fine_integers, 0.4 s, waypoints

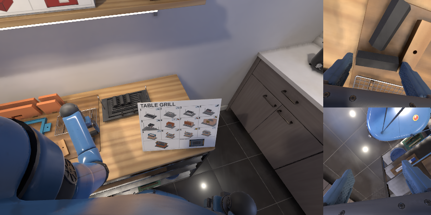R 174 -214 930, 0 0 -100, 0 100 0, 94. L 370 523 907, 0 0 -100, -59 81 0, 92. Base. Camera 101 17 1679, 57 14 -81, 24 -97 0
17413,-21356,93041,19,-31411,-45,9400,37029,52293,90745,-9794,29829,-31,9181,0,0,0

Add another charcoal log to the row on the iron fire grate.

17441,-21315,93001,14,-31424,65,9400,37040,52302,90264,-9802,29926,21,7481,16,-36,-3
